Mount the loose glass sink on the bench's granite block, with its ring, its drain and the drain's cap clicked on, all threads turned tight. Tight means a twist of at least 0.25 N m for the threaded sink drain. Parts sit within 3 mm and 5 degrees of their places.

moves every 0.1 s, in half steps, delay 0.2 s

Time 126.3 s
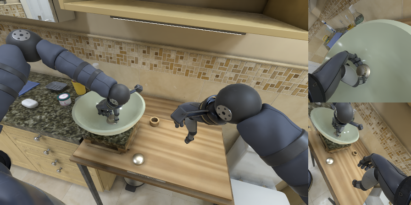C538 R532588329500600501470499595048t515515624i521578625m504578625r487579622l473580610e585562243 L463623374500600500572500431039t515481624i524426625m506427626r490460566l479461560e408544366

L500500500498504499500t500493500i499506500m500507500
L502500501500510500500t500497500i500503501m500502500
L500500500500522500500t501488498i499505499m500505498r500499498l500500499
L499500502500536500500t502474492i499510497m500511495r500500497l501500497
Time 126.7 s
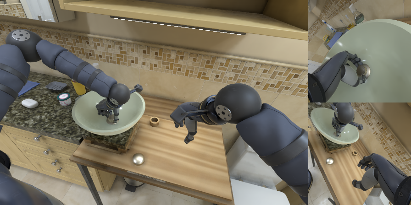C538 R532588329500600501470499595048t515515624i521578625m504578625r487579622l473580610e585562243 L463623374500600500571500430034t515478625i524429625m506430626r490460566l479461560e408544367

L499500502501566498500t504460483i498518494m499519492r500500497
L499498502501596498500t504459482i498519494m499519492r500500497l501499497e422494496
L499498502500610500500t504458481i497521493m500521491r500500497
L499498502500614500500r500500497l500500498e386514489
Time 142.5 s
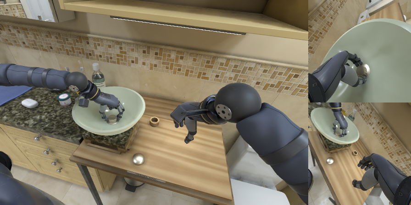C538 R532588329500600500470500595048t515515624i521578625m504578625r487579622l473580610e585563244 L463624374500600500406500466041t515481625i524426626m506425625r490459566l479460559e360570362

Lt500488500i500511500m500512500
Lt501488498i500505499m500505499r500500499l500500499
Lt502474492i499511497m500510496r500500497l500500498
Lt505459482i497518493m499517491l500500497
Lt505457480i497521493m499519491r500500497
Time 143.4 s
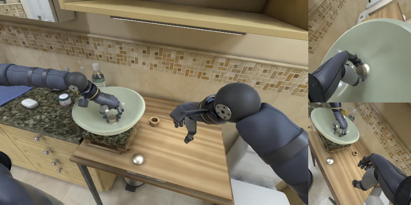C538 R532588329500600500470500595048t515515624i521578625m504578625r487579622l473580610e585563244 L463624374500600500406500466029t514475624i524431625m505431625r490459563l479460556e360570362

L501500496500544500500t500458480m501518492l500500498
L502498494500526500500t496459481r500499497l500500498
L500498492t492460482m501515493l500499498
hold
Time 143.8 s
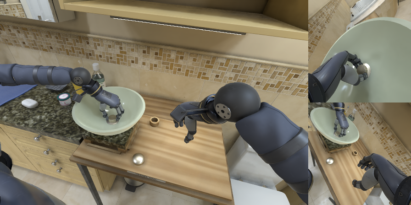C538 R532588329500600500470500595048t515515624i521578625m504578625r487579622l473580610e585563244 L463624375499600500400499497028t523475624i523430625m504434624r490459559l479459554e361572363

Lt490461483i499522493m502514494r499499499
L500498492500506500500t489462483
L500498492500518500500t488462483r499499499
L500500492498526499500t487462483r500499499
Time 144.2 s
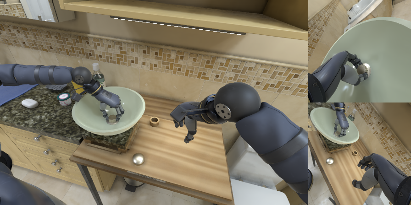C538 R532588329500600500470500595048t515515624i521578625m504578625r487579622l473580610e585563244 L463624375500600500400500504027t524475624i523430625m505434625r490458557l478458551e361573363

L500500492498522499500t486463484i499521494m501514494
Lt484463484i498520494
L500500494499506502500
Lt484465485i498518495m502514494
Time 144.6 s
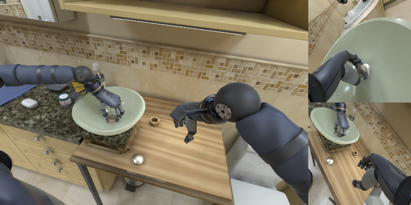C538 R532588329500600500470500595048t515515624i521578625m504578625r487579622l473580610e585563244 L463624375500600500401500516027t524474624i524431625m504434625r490457556l478458551e362574364

Rt500496500i500504500m500504500r500504500l500504500 Lt490472490i499514496m501511496
R494506500500496500500t500492500i500509500m500509500r500508500l500506500 L499498496t495491498i499505499m501504499
R487514500500494500500i500508500 Lt500501500i499499500m500499500
R480520503500490500500l500503500 L499496496t500502500i500498500m500498500
R478524504502488501500i500501500l500503500 L499492496t499503500i500497500m500497500
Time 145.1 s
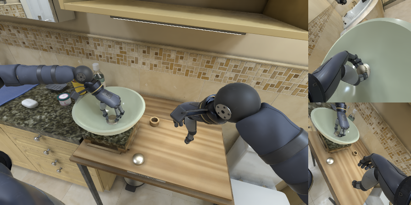C538 R531589329500600500469500595055t515512624i521582626m504582625r487583622l473585610e585563244 L463624375500600500401500516028t524475624i525431626m504433625r490457556l478458551e362574364

R474530505500486500500 L498474499t500503500i500496500m500497500e502482499
R470534504500484500500 L496456501t496511500i500489500m501488500r500500503l500501501
R467536505500482500500l500501500 L482438505t494516500i500484500m501484500r500501504l500502505
R465538506500482500500 L464428508t494512500i500489500m501488500r500502507l500501504
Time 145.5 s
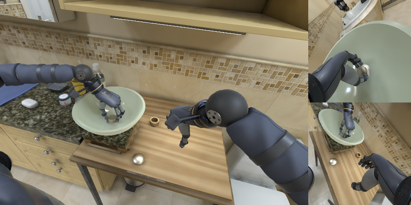C538 R527593330500600500463500593064t515508624i521586625m504586625r487586622l472589609e585564247 L463622374500600500402500517034t524478625i524428626m504430625r490457556l478458551e362572364

R463540506500482500500 L442430514t495506500m501494500r500501504l500501502
R462540503500482500500l500499500e498506527 L422442519r500499503l500500502
R463540504500480500500l500499500e499504525 L410456521r500500502
R463540506500480500500 L406466522r500500502
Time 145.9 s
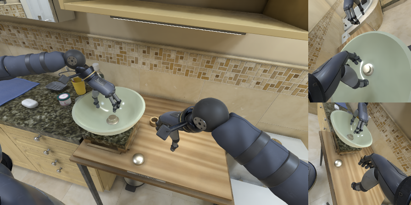C538 R521601331500600500451500587064t515507624i521586625m504586625r487586622l473589609e585567252 L458609375500600500402500518063t518492625i524414626m505415626r490459562l478460555e358569360

R465540506499480502500 L404474522l501500502
R465538506499482502500 L403474524r500501501
R465538506502482501500 L403474524r500501501
R465538506502480501500 L403474524r500501501l500500501
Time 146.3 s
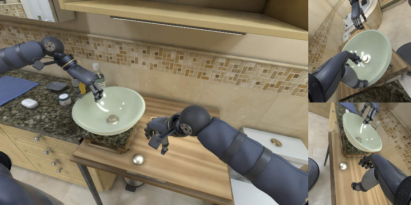C538 R512611332500600500437500578064t515507624i521586625m504586625r487586622l473588609e584568258 L436599380500600500402500517065t516493625i524414626m506414626r490459564l478460557e346571351

R464536508500480500500 L404476522
R466536511500482500500 L406476522l500501501
R467538511500482500500 L410476523
R471538512500482500500 L418476522
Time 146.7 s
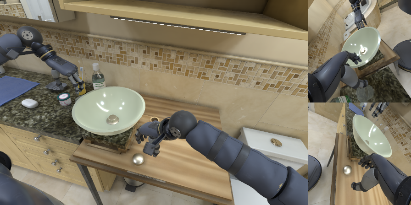C538 R504619334500600500427500568064t515507624i521586625m504586625r487586622l473589609e583572266 L415594385500600500402500517065t515493625i524414626m506413626r490460566l479460559e338574343

R476538510500482500500 L435480516
R483536508500484500500e491512524 L453486511
R490532505500486500500 L475492505
R493528502500488500500
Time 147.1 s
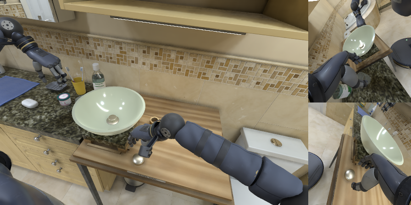C538 R498627336500600500418500558064t515507624i521586625m504586625r487586622l473589609e580576274 L398589389500600500402500517065t515493625i524414626m506413626r490460566l479461560e335575339

R498526501 L500500500
R500520500
R501512498
hold
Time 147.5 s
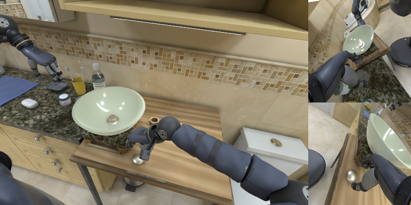C538 R496633337500600500414500551064t515507624i521586625m504586625r487586622l473589609e579579277 L395588390500600500402500518065t515493625i524414626m506413626r490460566l479461560e335575339

hold
hold
R499516502
R499532502
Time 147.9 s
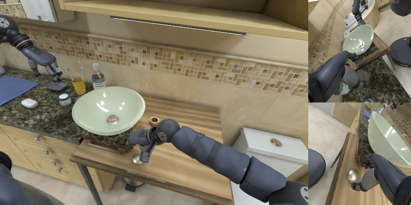C538 R496635337500600499414500551064t515507624i521586625m504586625r487586622l473589609e579580277 L395588390500600500402500518065t515493625i524414626m506413626r490460566l479461560e335575339

R500536500
R502532501502500501500
R500530500
R501526498
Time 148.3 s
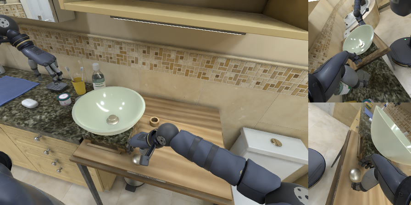C538 R496640337500600499414500551064t515507624i521586625m504586625r487586622l473589609e579582277 L395588390500600500402500518065t515493625i524414626m506413626r490460566l479461560e335575339

R500514500
hold
R500500500
hold
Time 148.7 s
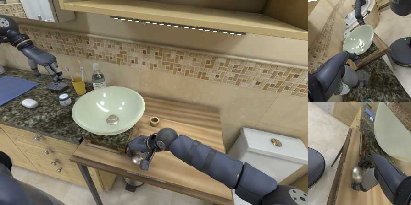C538 R496645337500600500414500551064t515507624i521586625m504586625r487586622l473589609e579585277 L395588390500600500402500518065t515493625i524414626m506413626r490460566l479461560e335575339

Rt500505500i500496500m500496500r500496500l500495500
Rt500506500m500495500r500495500
Ri500495500m500495500r500495500l500495500
Rt500505500i500495500m500495500r500495500l500495500
Ri500495500m500495500r500495500l500495500
Rt500499500i500495500m500495500r500495500l500495500
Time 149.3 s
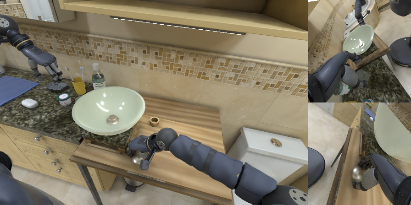C538 R496645337500600500414500551055t515512624i521582625m504582625r487582622l473583609e579585277 L395588390500600500402500518065t515493625i524414626m506413626r490460566l479461560e335575339

Rt500503500i500499500m500499500r500496500
Rt500511499i500497499m500499499
Rt501518498i500494499m500498499
Rt501518497i500492499m500496499
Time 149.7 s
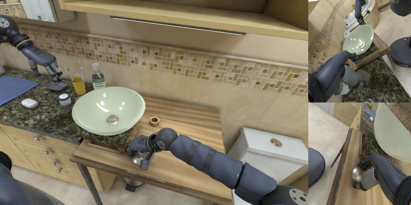C538 R496645337500600500414500551051t515512624i521578626m504578626r487576622l473577609e579585277 L395588390500600500402500518065t515493625i524414626m506413626r490460566l479461560e335575339

R500496500t501517497i500489499m500493499r500498500l499498500
R501478498m500492499
R503454497l500498500
R513430491e509462484
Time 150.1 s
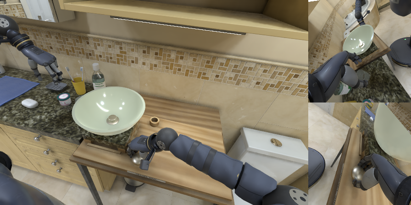C538 R496645337500600500414500551048t516517624i521579625m504580625r487574622l473576609e579585277 L395588390500600500402500518065t515493625i524414626m506413626r490460566l479461560e335575339

R523412486e512454472 Le501494498
R525400485e512452466
R524396488e506454473
R515392498
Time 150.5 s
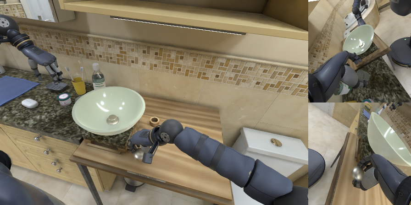C538 R499631336500600501414500551048t516516624i522578625m504579625r487573622l473574609e581578273 L395588390500600500402500518065t515493625i524414626m506413626r490460566l479461560e335574339

R502394509
R482402524
R467414540
R448434556e458456571
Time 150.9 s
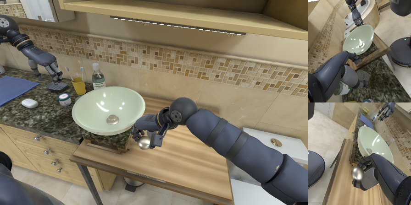C538 R502609335500600501414499551048t516516624i522578625m504579625r487573622l473574609e581569270 L395588390500600500402500518065t515493625i524414626m506413626r490460566l479461560e335575339

R435454566e447458580
R425478572e440470584
R422496573e436486583
R422516573e433494578
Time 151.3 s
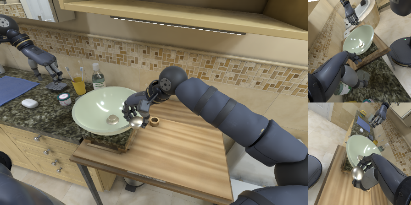C538 R492594346500600500414500551048t516516624i522578625m504579625r487573622l473574609e573560284 L395588390500600500402500518065t515493625i524414626m506413626r490460566l479461560e335575339

R425530572e432506574
R430546567e435516566
R436560562e439522557
R447570551
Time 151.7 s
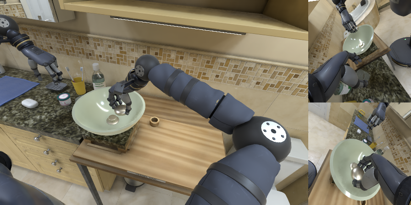C538 R475596361500600500414500551048t516516624i522578625m504579625r487573622l473574609e558558301 L395588390499600500402499518065t515493625i524414626m506413626r490460566l479461560e335575339

R461576541
R479570523
R493556508
R499530502
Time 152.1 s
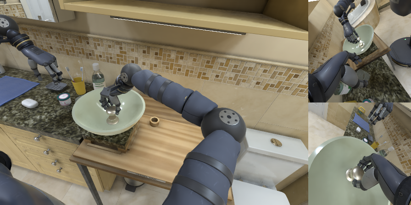C538 R463610372500600500414500551048t516516624i522578625m504579625r487573622l473574609e547564312 L394588390500600500402500518065t515493625i524414626m506413626r490460566l479461560e335575339

hold
hold
hold
R501500498501500498500
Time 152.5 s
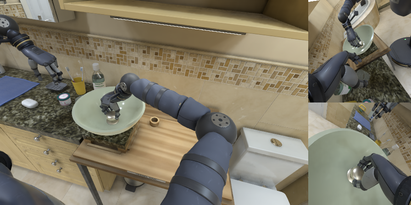C538 R462618374500600500414500551048t516516624i522578625m504579625r487573622l473574609e546569313 L395588390500600500402500518065t515493625i524414626m506413626r490460566l479461560e335575339

R499504496
R499508496499498498500
R499512498
R500512500501500498500
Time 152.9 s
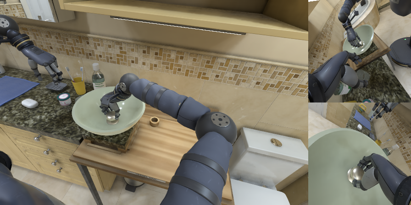C538 R462618373501600500414500551048t516516624i522578625m504579625r487573622l473574609e546568313 L395588390500600500402500518065t515493625i524414626m506413626r490460566l479461560e335575339

R500512500e500500500
Re498496501
R501502498
hold
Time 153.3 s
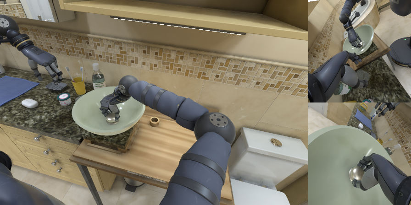C538 R462621373502600500414502551048t516516624i522578625m504579625r487573622l473574609e546569314 L395588390500600500402500518065t515493625i524414626m506413626r490460566l479461560e335575339

hold
Rt500508499i499495499m501496499
R500498500t501500500i500500501m500499500
Rt500499500i500502500m500502500r500502500l500502500
R500496500t500498500i500503500m500503500r500503500l500503500
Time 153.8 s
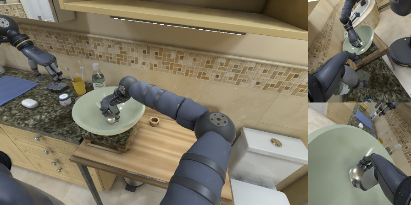C538 R462621373502600500414502551048t515516624i521578625m504579625r487573622l473574609e545569314 L395588390500600500402500518065t515493625i524414626m506413626r490460566l479461560e335575339

R500490500t500497500i500504500m500504500r500505500l500505500
R500482500t500495500i500504500m500504500r500509500l500509500
R501476498m500502500r500509500l500506500
R501476498l500504500
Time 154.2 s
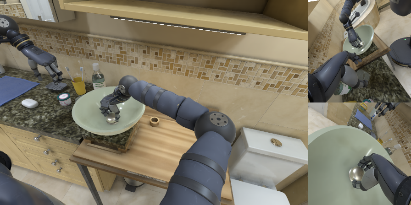C538 R462620373502600500414502551054t516513624i521581626m504582626r487576622l473578609e545568314 L395588390500600500402500518065t515493625i524414626m506413626r490460566l479461560e335575339

R500484500l500503500
Rt499500500
hold
hold
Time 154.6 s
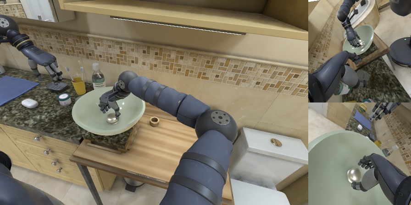C538 R462616373502600500414502551060t516509624i521584626m504584626r487585622l473585609e545567313 L395588390500600500402500518065t515493625i524414626m506413626r490460566l479461560e335575339

R502502501499500502500t500509500i500492500m500491500r500492500l500492500
R504504501499500504500t500513500i500489500m500488500r500488500l500489500
R504504501t500512500i500488500m500487500r500488500l500490500
R502504501t500510500i500492500r500489500l500490500
